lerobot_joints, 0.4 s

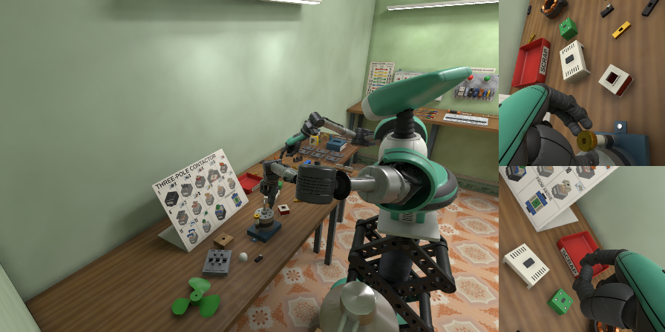R joints 56 52 -37 122 57 -86 31, 492 -168 999, 0 -1 -100, 94 34 0, 0, tips 33 78 94, 29 110 121, 5 40 64, -10 37 58, -22 37 55. L joints 121 50 -124 109 103 -43 -18, 486 132 919, 4 19 -98, -37 91 16, 26, tips 15 -27 124, 24 -67 126, 6 -67 125, -10 -40 65, -22 -40 59. Torso joints 242. Base. Camera 112 1028 1578, 42 -79 -44, -89 -45 -4
{"right_j1.pos": 55.9, "right_j2.pos": 52.3, "right_j3.pos": -36.8, "right_j4.pos": 121.9, "right_j5.pos": 57.0, "right_j6.pos": -86.2, "right_j7.pos": 30.6, "right_grip.pos": 0, "right_thumb_x.pos": 33.2, "right_thumb_y.pos": 78.2, "right_thumb_z.pos": 94.3, "right_index_x.pos": 29.2, "right_index_y.pos": 110.1, "right_index_z.pos": 121.4, "right_middle_x.pos": 5.4, "right_middle_y.pos": 40.0, "right_middle_z.pos": 64.1, "right_ring_x.pos": -9.8, "right_ring_y.pos": 37.4, "right_ring_z.pos": 58.3, "right_little_x.pos": -22.1, "right_little_y.pos": 37.2, "right_little_z.pos": 54.6, "left_j1.pos": 121.4, "left_j2.pos": 50.0, "left_j3.pos": -123.7, "left_j4.pos": 109.4, "left_j5.pos": 102.5, "left_j6.pos": -43.2, "left_j7.pos": -18.4, "left_grip.pos": 27, "left_thumb_x.pos": 14.8, "left_thumb_y.pos": -26.6, "left_thumb_z.pos": 124.4, "left_index_x.pos": 23.7, "left_index_y.pos": -67.2, "left_index_z.pos": 125.5, "left_middle_x.pos": 6.0, "left_middle_y.pos": -67.2, "left_middle_z.pos": 125.1, "left_ring_x.pos": -9.8, "left_ring_y.pos": -40.2, "left_ring_z.pos": 65.4, "left_little_x.pos": -21.5, "left_little_y.pos": -39.6, "left_little_z.pos": 59.2, "t1.pos": 241.8, "forward.pos": 0.0, "left.pos": 0.0, "turn_left.pos": 0.0}

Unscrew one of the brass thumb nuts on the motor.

{"right_j1.pos": 55.6, "right_j2.pos": 52.4, "right_j3.pos": -36.9, "right_j4.pos": 121.9, "right_j5.pos": 56.9, "right_j6.pos": -85.9, "right_j7.pos": 30.5, "right_grip.pos": 0, "right_thumb_x.pos": 33.1, "right_thumb_y.pos": 78.3, "right_thumb_z.pos": 94.1, "right_index_x.pos": 29.2, "right_index_y.pos": 110.3, "right_index_z.pos": 121.3, "right_middle_x.pos": 5.3, "right_middle_y.pos": 40.0, "right_middle_z.pos": 64.3, "right_ring_x.pos": -9.8, "right_ring_y.pos": 37.2, "right_ring_z.pos": 58.2, "right_little_x.pos": -22.0, "right_little_y.pos": 37.2, "right_little_z.pos": 54.5, "left_j1.pos": 108.8, "left_j2.pos": 40.1, "left_j3.pos": -111.2, "left_j4.pos": 87.8, "left_j5.pos": 126.1, "left_j6.pos": -70.7, "left_j7.pos": -76.0, "left_grip.pos": 27, "left_thumb_x.pos": 14.7, "left_thumb_y.pos": -26.7, "left_thumb_z.pos": 124.4, "left_index_x.pos": 23.7, "left_index_y.pos": -67.0, "left_index_z.pos": 125.5, "left_middle_x.pos": 6.0, "left_middle_y.pos": -66.7, "left_middle_z.pos": 125.0, "left_ring_x.pos": -9.8, "left_ring_y.pos": -40.3, "left_ring_z.pos": 65.4, "left_little_x.pos": -21.1, "left_little_y.pos": -39.8, "left_little_z.pos": 58.5, "t1.pos": 243.2, "forward.pos": 0.0, "left.pos": -0.1, "turn_left.pos": 0.0}
